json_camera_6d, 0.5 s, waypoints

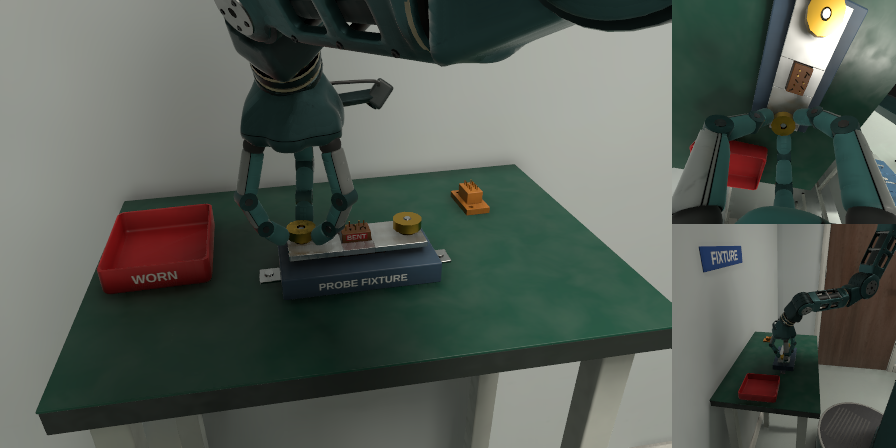R -35 1 555, 4 88 47, -7 47 -88, 28, tips 0 -23 152, 19 11 151, -19 11 152. Base. Camera 326, -4 -88 -48
{"arm": {"position": [-0.035, 0.001, 0.555], "rotation": [0.997, 0.000, -0.075, -0.066, 0.474, -0.878], "gripper": 0.028, "thumb": [0.000, -0.023, 0.152], "index": [0.019, 0.011, 0.151], "middle": [-0.019, 0.011, 0.152]}, "base": [0.000, 0.000, 0.000]}

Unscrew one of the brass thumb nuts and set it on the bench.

{"arm": {"position": [-0.036, 0.000, 0.556], "rotation": [0.419, 0.427, -0.801, -0.907, 0.227, -0.354], "gripper": 0.034, "thumb": [0.000, -0.024, 0.152], "index": [0.020, 0.012, 0.152], "middle": [-0.020, 0.012, 0.152]}, "base": [0.000, 0.000, 0.000]}
